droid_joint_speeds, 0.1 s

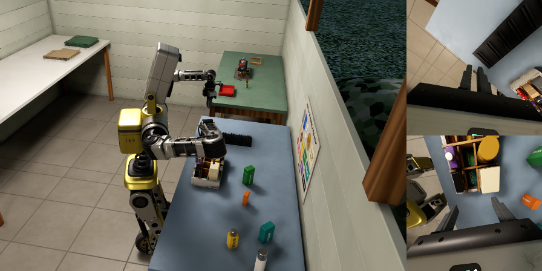R joints 114 34 -108 131 -77 74 13, 298 -95 175, 0 0 -100, 98 -19 0, 76. L joints 110 83 -103 97 -86 96 29, 388 460 196, 0 -1 -100, 25 -97 1, 13. Torso joints 464. Base. Camera 86 -1414 1189, 12 83 -54, 99 -12 5

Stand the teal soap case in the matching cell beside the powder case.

[0.06, 0.77, -0.27, -0.27, -0.09, 0.15, -1.44, 0.31, 0.01, 0.00, 0.01, 0.00, 0.00, 0.02, -0.01, 0.88, -0.006, 0.000, 0.000, 0.00]
